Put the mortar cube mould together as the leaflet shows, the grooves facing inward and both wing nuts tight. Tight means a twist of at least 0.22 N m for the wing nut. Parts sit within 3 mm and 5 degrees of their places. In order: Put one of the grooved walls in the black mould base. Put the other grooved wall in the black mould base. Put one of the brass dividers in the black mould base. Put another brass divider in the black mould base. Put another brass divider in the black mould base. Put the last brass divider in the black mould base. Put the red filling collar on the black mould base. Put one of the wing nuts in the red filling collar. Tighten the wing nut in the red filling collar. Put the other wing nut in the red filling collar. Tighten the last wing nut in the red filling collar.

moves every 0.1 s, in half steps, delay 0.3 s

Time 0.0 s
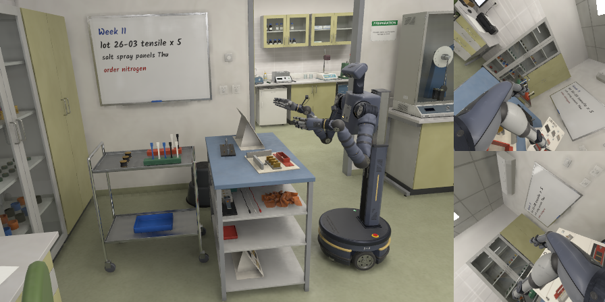C518 R598614896414483452457475587096t515488623i521606624m504606625r487607622l472604602e695694911 L611614756463492593593496537096t515512623i521394624m504394625r487393622l472396602e697682738

hold
R500494500 L500494500
R500482500e500482500 L500482500e500482500
R500466500e503464500 L500466500e501466501
R501454501e499456501 L501454501e500456500
R501448501e490456501 L501448501e494454494
R500454500e494458500 L500454500e497456497
R500458500e500458500 L500458500e501458499
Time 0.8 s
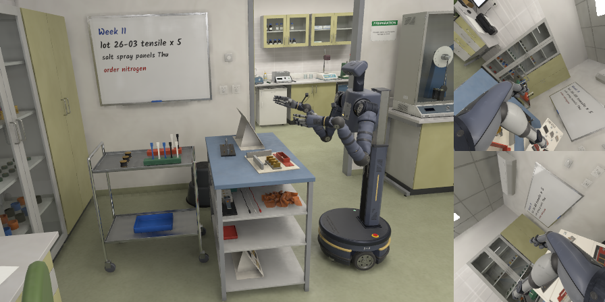C518 R597608896414483452457475587096t515488623i521606624m504606625r487607622l472604602e694690911 L610608756463492593593496537096t515512623i521394624m504394625r487393622l472396602e697678738

R500460500e500458500 L500460500e500460500
R501464501e506462500 L500466500e503464503
R500482500e514472497 L500482500e507476507
R500496500
hold
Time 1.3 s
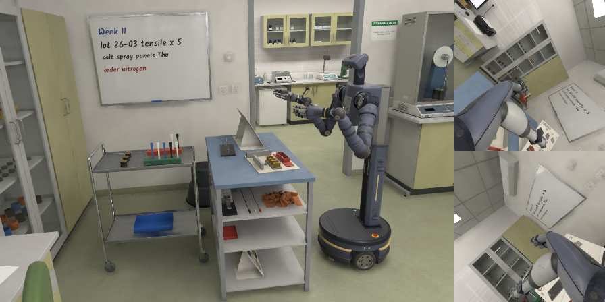C518 R598595896414483452457475587096t515488623i521606624m504606625r487607622l472604602e693676911 L611595756463492593593496537096t515512623i521394624m504394625r487393622l472396602e697664737

L500498500
hold
hold
B500500502
B501500506
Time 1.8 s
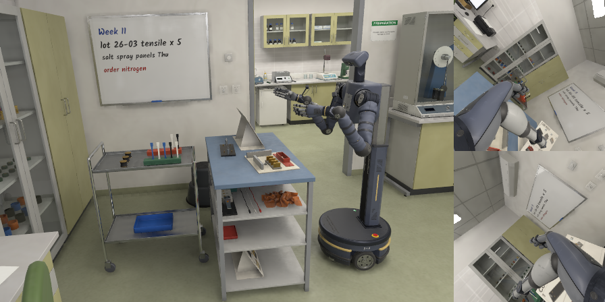C518 R597595896414483452457475587096t515488623i521606624m504606625r487607622l472604602e695675911 L610594756463492593593495537096t515512623i521394624m504394625r487393622l472396602e698662738

B502500512
B502500518
B503500524
L501500499 B504500529
R500498497 L501500499 B505500534
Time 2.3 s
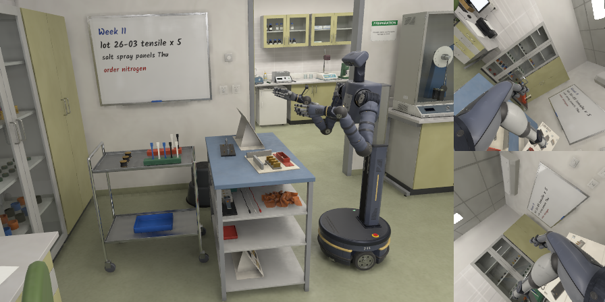C518 R595595892416483449454475585096t515488623i521606624m504606625r487607622l472604602e692675910 L613594752460492591592496540096t515512623i521394624m504394625r487393622l472396602e700662736

B506500540
R499500499 B506500545
L501500499 B507500550
B507500554
B508500559
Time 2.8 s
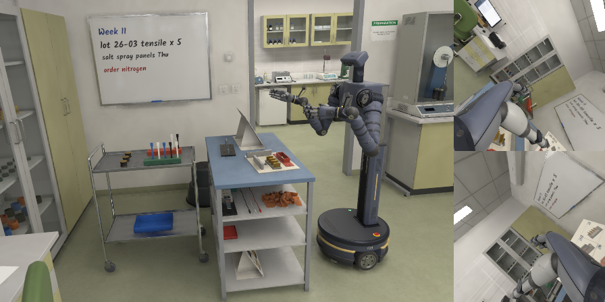C518 R586595871423483438443475578096t515488623i521606624m504606625r487607622l472604602e680675902 L623594736448492585585495552096t515512623i521394624m504394625r487393622l472396602e712662732

B509501563
B509501566
R500500497 L500500497 B509501569
B510501572
B511501576
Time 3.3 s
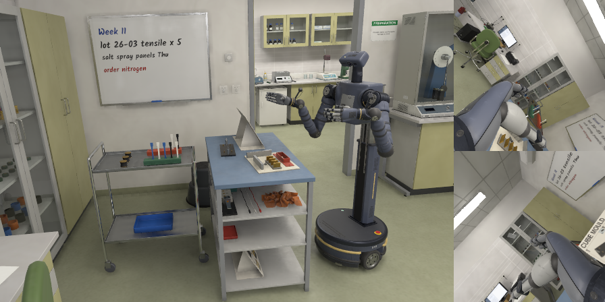C518 R579595835440483422426475563096t515488623i521606624m504606625r487607622l472604602e662675887 L646594712430492571571495570096t515512623i521394624m504394625r487393622l472396602e733662729

B511501578
B511501580
B511501581
B512501582
B512501583
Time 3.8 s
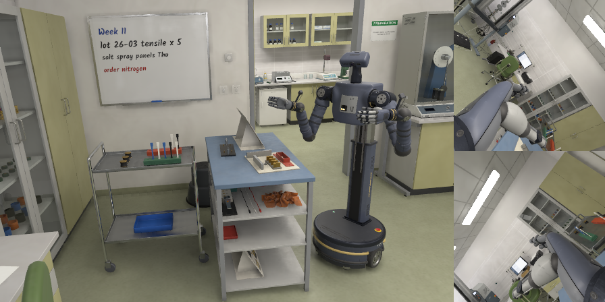C518 R581595788465483408411475538096t515488623i521606624m504606625r487607622l472604602e646675862 L682594690412492547548495588096t515512623i521394624m504394625r487393622l472396602e760662732

B512501584
B511501584
B511501584
B511501583
B511501582
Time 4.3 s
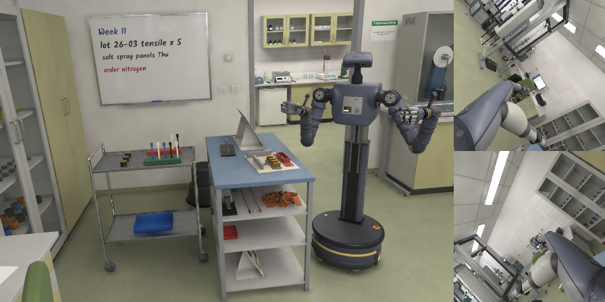C518 R599595740496483402404475508096t515488623i521606624m504606625r487607622l472604602e637675831 L726594679402492517517495598096t515512623i521394624m504394625r487393622l472396602e787662744

R500500500 B511501580
B511501578
B511501575
B510501573
B509501570
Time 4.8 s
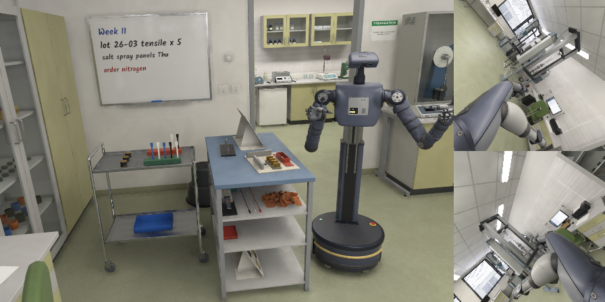C518 R631595702527483405406475478096t515488623i521606624m504606625r487607622l472604602e639675800 L770594683401492485486495599096t515512623i521394624m504394625r487393622l472396602e808662763

B509501566
B509501562
B508501558
R497500500 B507501554
B507501550
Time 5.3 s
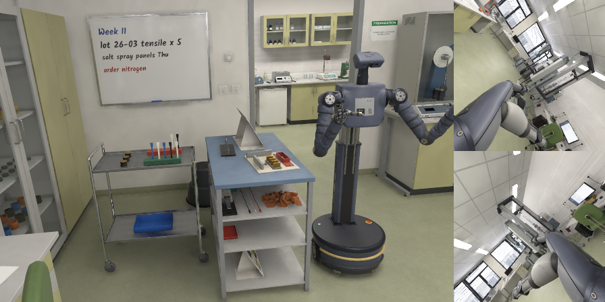C518 R665594678551483416415475454096t515488623i521606624m504606625r487607622l472604602e648675775 L805594697409492460460496592096t515512623i521394624m504394625r487393622l472396602e820662784

B506501545
B505501539
R499500501 L497500500 B505501534
B504501529
L499500499 B503500524
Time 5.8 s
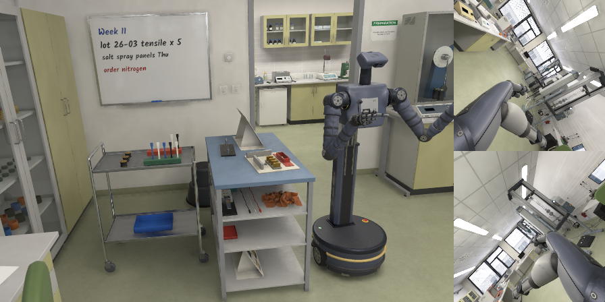C518 R693594668565483426425475439096t515488623i521606624m504606625r487607622l472604602e657675759 L827594711418492444444495583096t515512623i521394624m504394625r487393622l472396602e826662800

R497500500 B502500518
R496500501 L499498499 B502500513
B501500507
B501500501
L497500500 B503500497
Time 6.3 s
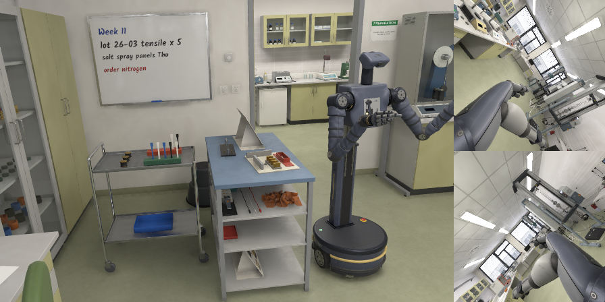C518 R705594665571483432430475433096t515488623i521606624m504606625r487607622l472604602e662675753 L835594719423492437437496578096t515512623i521394624m504394625r487393622l472396602e827662807

B507500494
B510500491
L501502496 B514500488
B518500485
B521500482
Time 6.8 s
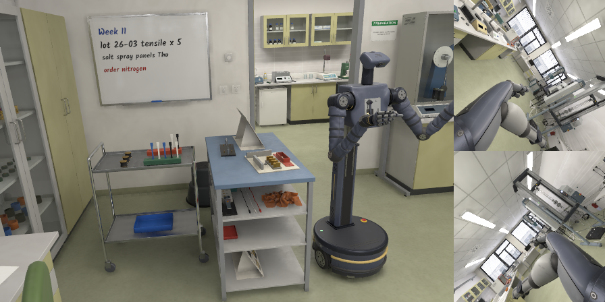C518 R705594662571483432430475434096t515488623i521606624m504606625r487607622l472604602e663675751 L835594715422492438438496578096t515512623i521394624m504394625r487393622l472396602e828662804

B525500478
R499500499 B528500476
L499500496 B531499473
B535499470
B539499469
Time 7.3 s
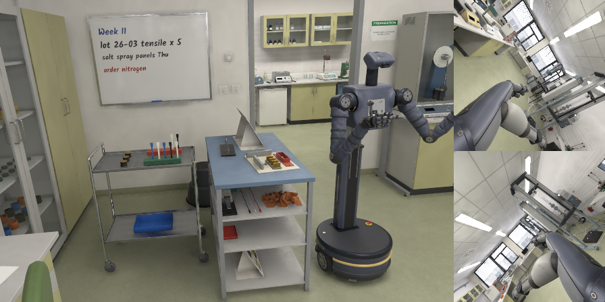C518 R699594651566483427426475438096t515488623i521606624m504606625r487607622l472604602e662675742 L832594696418492443443496582096t515512623i521394624m504394625r487393622l472396602e830662785

B541499467
B544498464
B547498462
B550498461
B552498460
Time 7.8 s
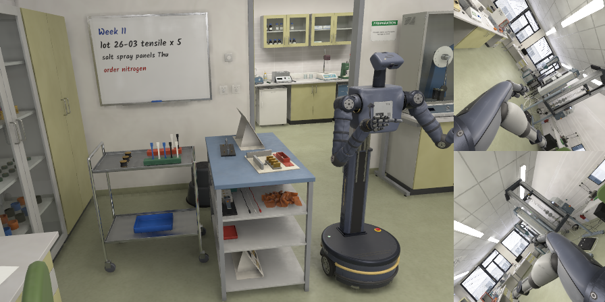C518 R686594634557483420419475447096t515488623i521606624m504606625r487607622l472604602e660675728 L823594663412492453453496588096t515512623i521394624m504394625r487393622l472396602e832662751

B555497458
B558497456
B560497455
R496502499 B562497454
B564497453
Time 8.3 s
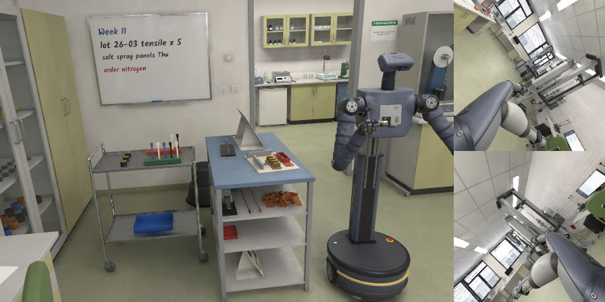C518 R665594613544483412412475461096t515488623i521606624m504606625r487607622l472604602e655675710 L806594619406492467468496594096t515512623i521394624m504394625r487393622l472396602e828662705

L497500500 B565496452
B567496450
B569496450
B570496450
B571496448
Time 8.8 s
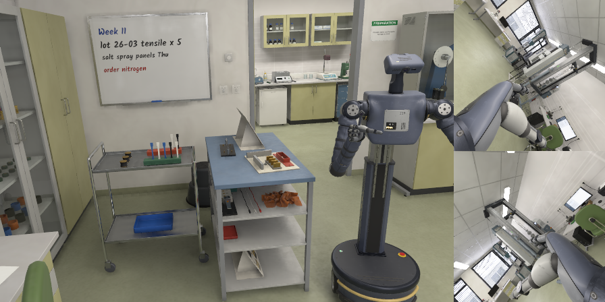C518 R636594592527483405406475478096t515488623i521606624m504606625r487607622l472604602e644675689 L775594571401492486486496599096t515512623i521394624m504394625r487393622l472396602e814662651

B572496448
B573496447
B574496446
B575496445
B575496445
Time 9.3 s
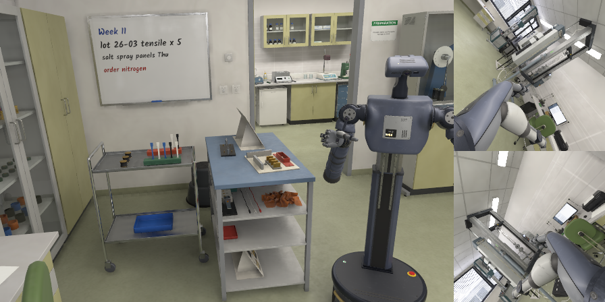C518 R601594574507483402403475498096t515488623i521606624m504606625r487607622l472604602e629675668 L733594526401492506507496600096t515512623i521394624m504394625r487393622l472396602e787662596

B575496445
B574496445
B574495445
B574495445
B574496447
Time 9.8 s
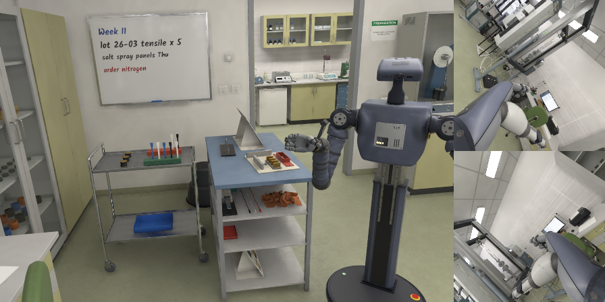C518 R560595564485483403405475519096t515488623i521606624m504606625r487607622l472604602e608675650 L679594489404492528528495596096t515512623i521394624m504394625r487393622l472396602e747662546

B573496448
B572496447
B571496448
B569496449
B568496450
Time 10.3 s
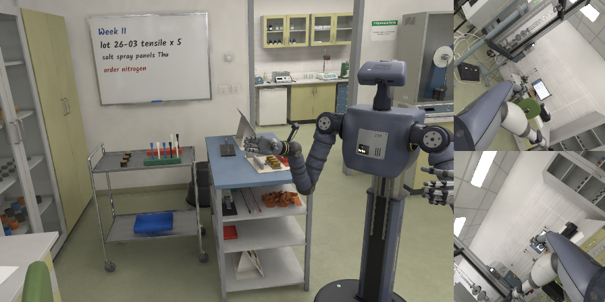C518 R519595564465483408411475539096t515488623i521606624m504606625r487607622l472604602e584675638 L619595464412492548548495588096t515512623i521394624m504394625r487393622l472396602e698662506

B567496453
B565497455
B563497456
B561497456
B559497458
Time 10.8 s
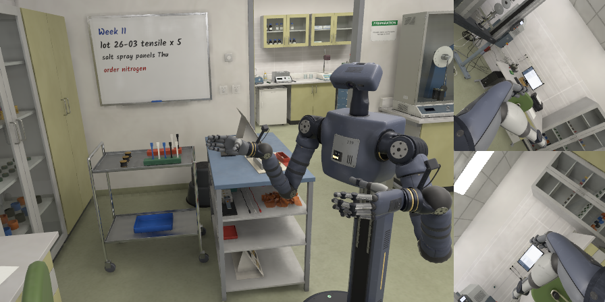C518 R482595571447483417421475556096t515488623i521606624m504606625r487607622l472604602e561675631 L560595454424492564564495576096t515512623i521394624m504394625r487393622l472396602e645662479

B556498461
B554498464
R503498500 B552498464
B549498466
B546498469
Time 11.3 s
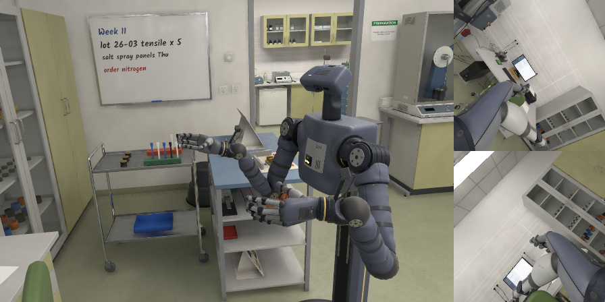C518 R452595584434483427431475568096t515488623i521606624m504606625r487607622l472604602e539675629 L509594455436492576576495564096t515512623i521394624m504394625r487393622l472396602e597662465

B543499471
L503498500 B540499474
B537499475
B534499477
B531499480
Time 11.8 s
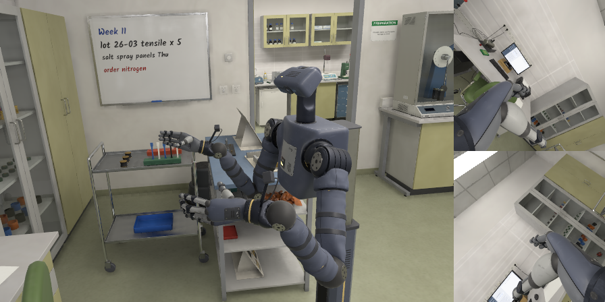C518 R430595596425483436441475577096t515488623i521606624m504606625r487607622l472604602e523675629 L469594461446492584584495554096t515512623i521394624m504394625r487393622l472396602e559662460

B527500482
R501500499 L506498500 B524500485
B521500487
L503500500 B517500488
L500500500 B513500490
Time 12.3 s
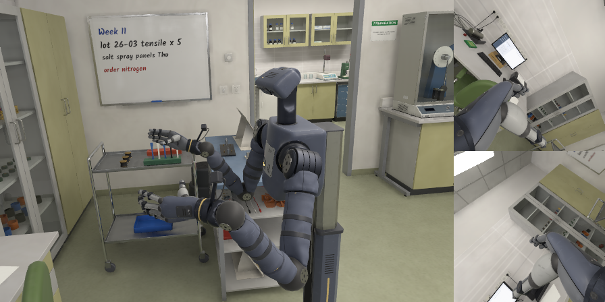C518 R417595606420483443448475581096t515488623i521606624m504606625r487607622l472604602e512675631 L444594468453492588589495546096t515512623i521394624m504394625r487393622l472396602e533662459

B510500492
B506500494
R503498500 B503500496
B503500495
B508500491
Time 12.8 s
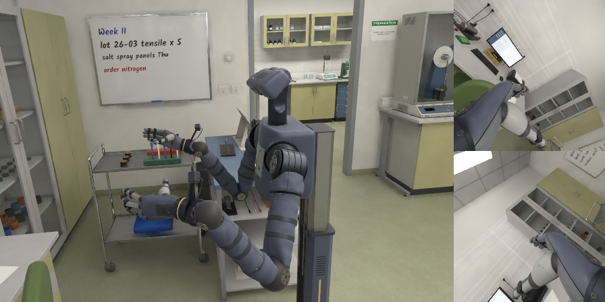C518 R411595610418483446450475583096t515488623i521606624m504606625r487607622l472604602e507675632 L435594471456492590590495544096t515512623i521394624m504394625r487393622l472396602e523662459

B515500486
B522500482
B528500478
R496502501 B534499474
L499500501 B540499468
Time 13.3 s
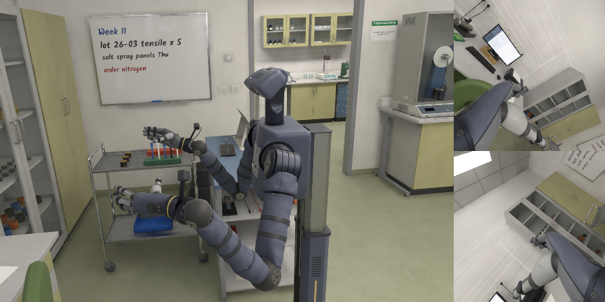C518 R408594615416482449454475585096t515488623i521606624m504606625r487607622l472604602e504675633 L425594476460492591592496540096t515512623i521394624m504394625r487393622l472396602e512662460

B545499464
R497502503 B550498459
L494502503 B555498453
B560498450
B563497447
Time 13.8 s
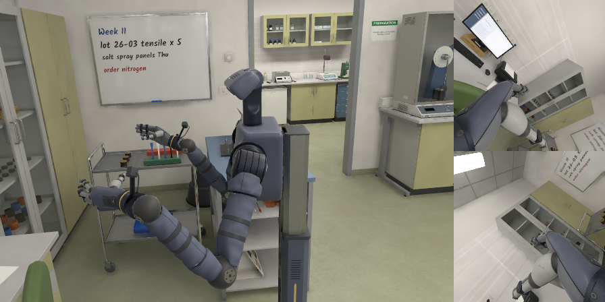C518 R393594634410483461466475590096t515488623i521606624m504606625r487607622l472604602e490675639 L392594493473492596596496527096t515512623i521394624m504394625r487393622l472396602e476662466

B566497444
B568497443
B569496441
B570496439
R501500504 L501498504 B571496442
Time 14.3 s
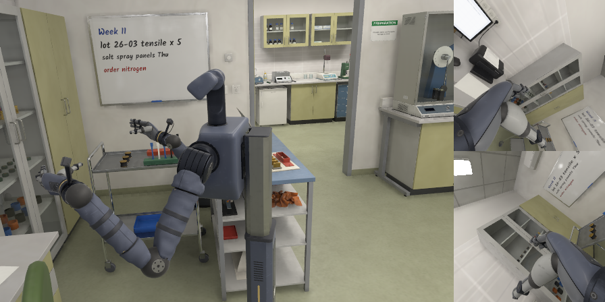C518 R375594666404483480485475596096t515488623i521606624m504606625r487607622l472604602e472675651 L345594529493492599600496507096t515512623i521394624m504394625r487393622l472396602e422662485

B571496442
B570496441
B568496443
B566496445
B563496448
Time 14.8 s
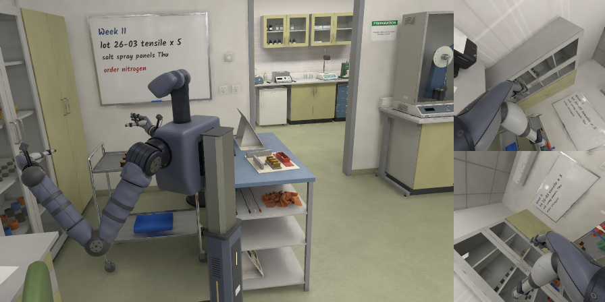C518 R364594706402483503508475596096t515488623i521606624m504606625r487607622l472604602e455675668 L303594579516492598599495483096t515512623i521394624m504394625r487393622l472396602e368662518

B560497451
B556497455
B551497458
B546498462
L506498497 B541498468
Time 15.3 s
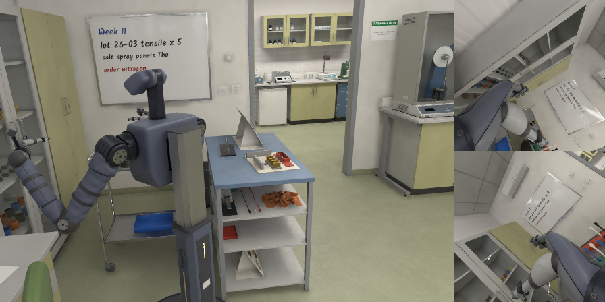C518 R362595742404483523527475593096t515488623i521606624m504606625r487607622l472604602e444675687 L276594630536492593593495464096t515512623i521394624m504394625r487393622l472396602e328662557

B535498472
L501498496 B529499477
R501498496 B523499484
R500498494 L501498493 B516499489
B509499494
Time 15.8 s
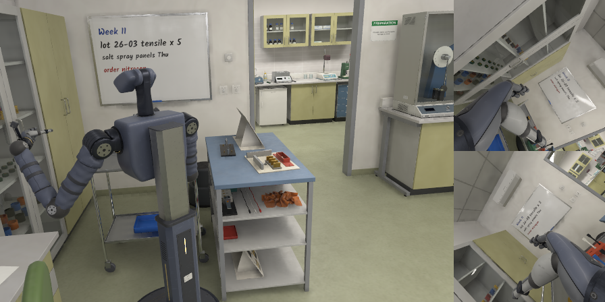C518 R365595765408483535539475589096t515488623i521606624m504606625r487607622l472604602e439675699 L266595665547492588588495452096t515512623i521394624m504394625r487393622l472396602e307662586

hold
hold
hold
hold
hold
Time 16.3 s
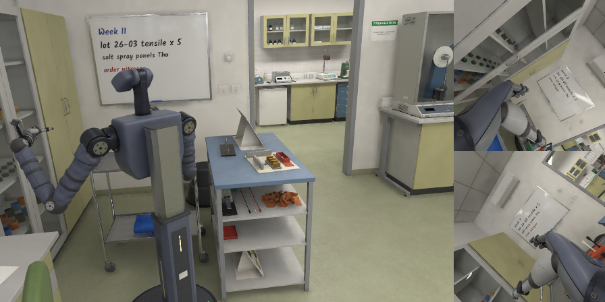C518 R364594768409483537540475588096t515488623i521606624m504606625r487607622l472604602e437675702 L264594670549492587587496451096t515512623i521394624m504394625r487393622l472396602e304662591

hold
hold
hold
hold
hold
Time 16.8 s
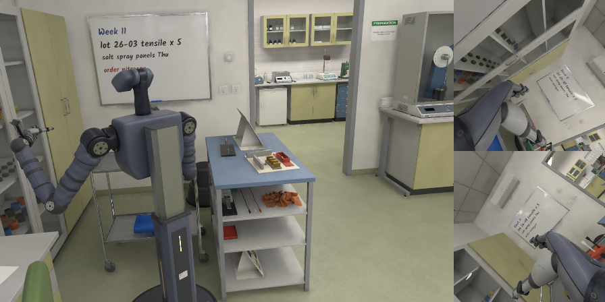C518 R365594768409483537541475588096t515488623i521606624m504606625r487607622l472604602e437675702 L264594671549492587587495450096t515512623i521394624m504394625r487393622l472396602e304662591

B501500498
B507500490
B517500477
B527499466
R499506513 L497504514 B535499458
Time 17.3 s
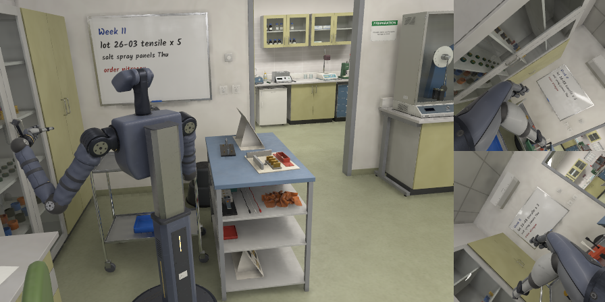C518 R367594769410482539542475587096t515488623i521606624m504606625r487607622l472604602e438675702 L264594674551492586586496449096t515512623i521394624m504394625r487393622l472396602e302662594

B542499449
B546498440
R503500500 L503500503 B549498433
B550498432
B548498433
